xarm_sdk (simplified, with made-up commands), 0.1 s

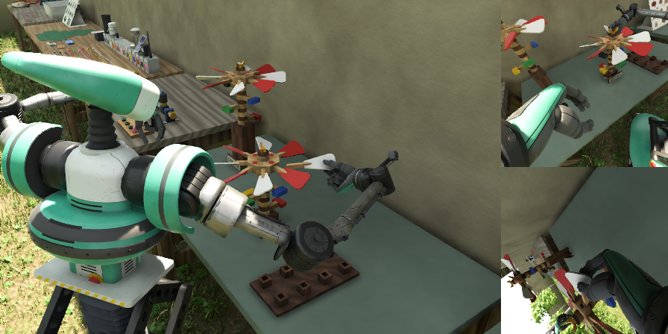R 543 -422 981, 32 92 21, 46 4 -88, 0, tips 15 38 124, 24 53 125, 7 52 125, -10 43 56, -22 42 51. L 472 172 1011, -33 -26 -91, -64 77 2, 24, tips 15 -27 124, 24 -66 126, 6 -66 126, -10 -40 66, -21 -39 59. Base. Camera -637 -659 1629, 81 34 -48, 37 -93 -3
right.set_servo_cartesian([543.0, -422.5, 980.6, -76.4, -24.4, -24.9])
right.set_gripper_position(0)
right.move_thumb(15.0, 38.0, 123.6)
right.move_index(23.7, 52.9, 125.0)
right.move_middle(6.7, 52.3, 125.0)
right.move_ring(-10.0, 42.9, 55.9)
right.move_little(-21.8, 41.7, 50.6)
left.set_servo_cartesian([472.0, 171.9, 1010.7, 179.0, -24.9, -139.7])
left.set_gripper_position(211)
left.move_thumb(15.3, -27.4, 124.1)
left.move_index(23.6, -66.5, 125.7)
left.move_middle(6.5, -66.0, 125.5)
left.move_ring(-10.2, -40.4, 66.1)
left.move_little(-21.2, -39.2, 59.3)
base.move(0.0, 0.0, 0.0)

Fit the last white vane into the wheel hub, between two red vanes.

right.set_servo_cartesian([547.5, -406.7, 980.9, -74.2, -20.2, -27.2])
right.set_gripper_position(4)
right.move_thumb(16.1, 49.0, 120.2)
right.move_index(22.7, 48.4, 123.2)
right.move_middle(5.6, 47.1, 122.3)
right.move_ring(-10.2, 43.1, 55.8)
right.move_little(-21.1, 40.9, 51.2)
left.set_servo_cartesian([471.5, 172.0, 1011.0, 179.1, -25.0, -139.7])
left.set_gripper_position(209)
left.move_middle(6.5, -66.0, 125.6)
left.move_ring(-10.3, -40.4, 65.4)
left.move_little(-20.9, -39.3, 59.3)
